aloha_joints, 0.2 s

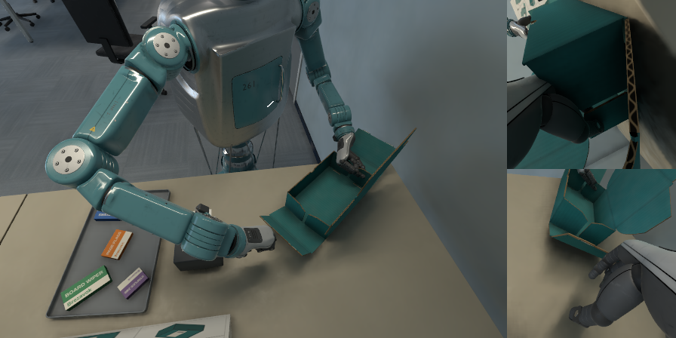R joints 51 65 -56 97 98 -55 -48, 467 -297 863, 0 1 -100, 41 91 1, 34, tips 15 13 124, 15 80 125, 6 43 74. L joints 7 32 -31 112 15 -20 -64, 505 138 843, 93 9 -36, -10 100 -1, 0, tips 14 -39 124, 17 -51 125, 7 -45 63. Torso joints 298. Base. Camera 622 -446 1464, -47 41 -78, 66 75 0
[0.127, 0.551, -0.548, 1.961, 0.257, -0.357, -1.123, 0.00, 0.014, -0.039, 0.124, 0.017, -0.051, 0.125, 0.007, -0.045, 0.063, 0.891, 1.135, -0.977, 1.699, 1.709, -0.964, -0.838, 0.36, 0.015, 0.013, 0.124, 0.015, 0.080, 0.125, 0.006, 0.043, 0.074, 0.298, 0.000, 0.000, 0.000]

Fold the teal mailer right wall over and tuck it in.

[0.120, 0.544, -0.547, 1.938, 0.243, -0.333, -1.133, 0.00, 0.018, -0.063, 0.113, 0.021, -0.029, 0.114, 0.006, -0.045, 0.064, 0.894, 1.130, -0.978, 1.696, 1.703, -0.968, -0.836, 0.35, 0.016, 0.013, 0.124, 0.015, 0.080, 0.125, 0.006, 0.043, 0.074, 0.298, 0.000, 0.000, 0.000]
